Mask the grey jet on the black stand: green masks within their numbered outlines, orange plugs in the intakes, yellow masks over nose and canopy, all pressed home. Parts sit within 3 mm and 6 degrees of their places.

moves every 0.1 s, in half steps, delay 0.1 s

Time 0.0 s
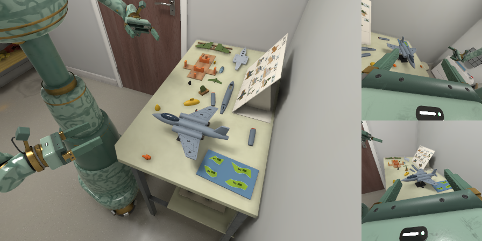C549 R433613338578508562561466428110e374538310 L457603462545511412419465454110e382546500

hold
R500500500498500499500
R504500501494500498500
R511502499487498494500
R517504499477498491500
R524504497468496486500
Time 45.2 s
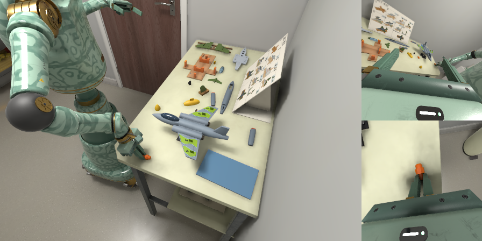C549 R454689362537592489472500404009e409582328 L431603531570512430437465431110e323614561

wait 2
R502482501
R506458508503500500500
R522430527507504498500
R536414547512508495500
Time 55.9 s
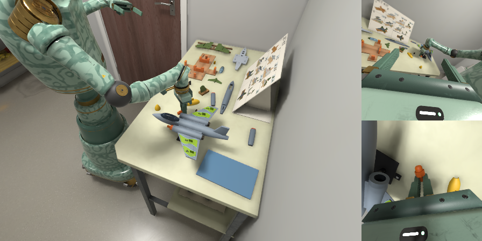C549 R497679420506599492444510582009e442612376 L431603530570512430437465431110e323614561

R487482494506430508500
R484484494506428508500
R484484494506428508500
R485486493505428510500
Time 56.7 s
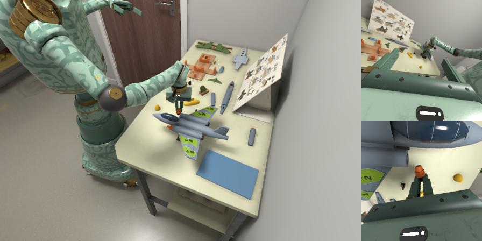C549 R491672417496600500400496496009e441607367 L431603531570512430437465431110e323614561

R485484490497430510500
R487484491497430510500
R485484490495430509500
R485484487492430509500
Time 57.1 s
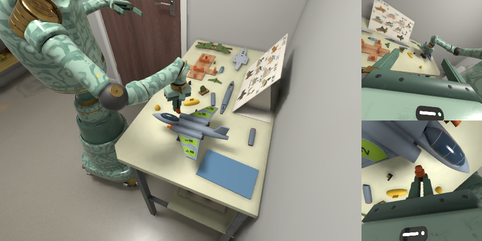C549 R488669415490599493417488446009e443605367 L431603530570512430437465431110e323614561

R485482484492430509500
R484484481492432506500
R484492476493440505500
R489506475495460503500
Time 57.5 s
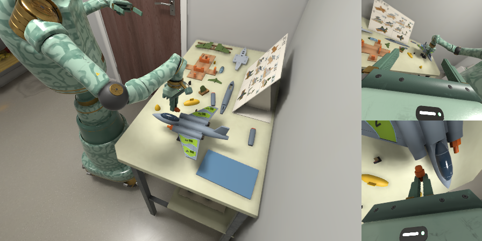C549 R485666410492598483454481413009e443603365 L431603531570512430437465431110e323614561

R496518480496480502500
R499514489499492502500
R500504497500498500500
hold
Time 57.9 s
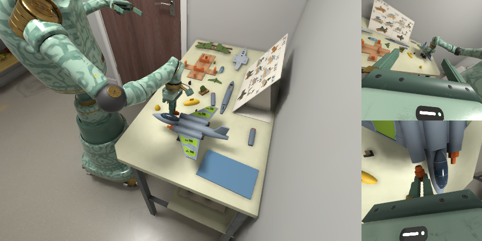C549 R485668408492598481463479410009e442604364 L431603530570512430437465431110e323614561

hold
R502502494500502500500
R505502491500502503500
R506500492
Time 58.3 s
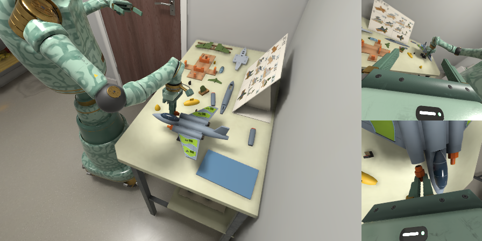C549 R485669407491598481462479410009e442604364 L431603530570512430437465431110e323614561

R507498495
R507500495
R508500496
R511498496
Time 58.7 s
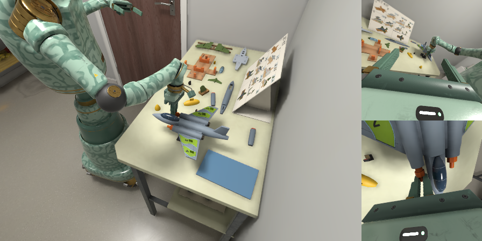C549 R487669406491598481462479410009e442604364 L431603530570512430437465431110e323614561

R511498496
hold
hold
hold
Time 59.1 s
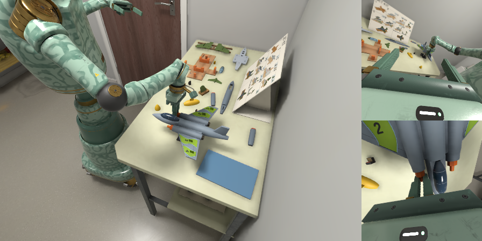C549 R488669405491598481462479410009e443604365 L431603530570512430437465431110e323614561

R505498497
R512498495
R519498493
R525498489
R526498488
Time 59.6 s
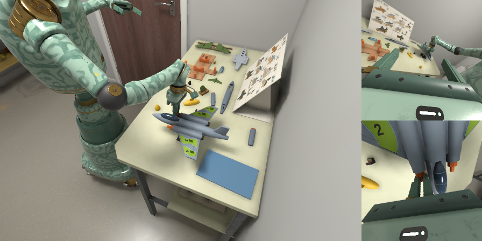C549 R489669405489598482463479410009e443604366 L430603531570512430437465431110e323614561

hold
hold
R512498495
R503498497
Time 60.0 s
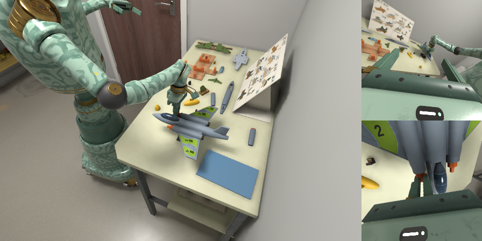C549 R489669405489598481463479410009e443603366 L431603531570512430437465431110e323614561

R500498500
R497498500
hold
R499498502
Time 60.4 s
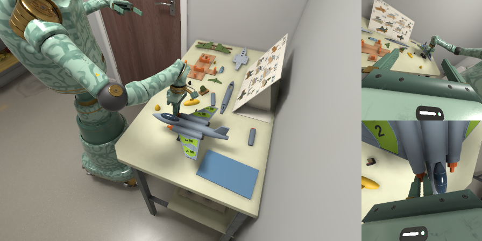C549 R489669405491598481462479410009e443603365 L432603530570512430437465431110e323614561

hold
hold
R497498500500502497510
R497498500500502497506
hold
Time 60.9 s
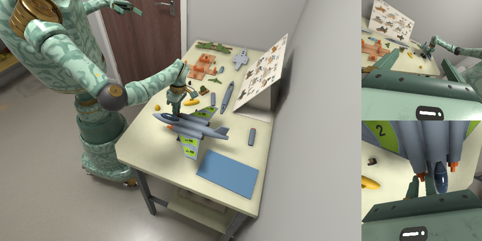C549 R489669405492598481462479410015e443604364 L432603531570512430437465431110e323614561

hold
R496494502499500502500
R493484505
R489478509
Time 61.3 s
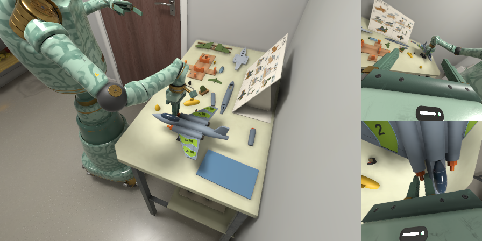C549 R488667406492598481462479410015e443603364 L432603530570512430437465431110e323614561

R488480514
R486484517502500501500
R485488521
R476496532504500501539
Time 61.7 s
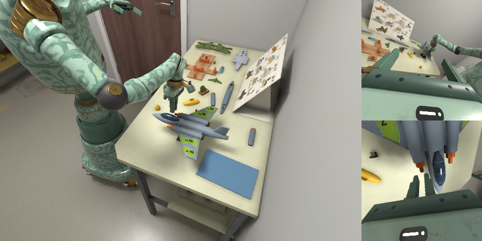C549 R485664409491598481462479410015e444602364 L431603530570512430437465431110e323614561

R463504547510500501500
R449514567517500501500
R435522586523500504500
R431534591526500504500e473544519
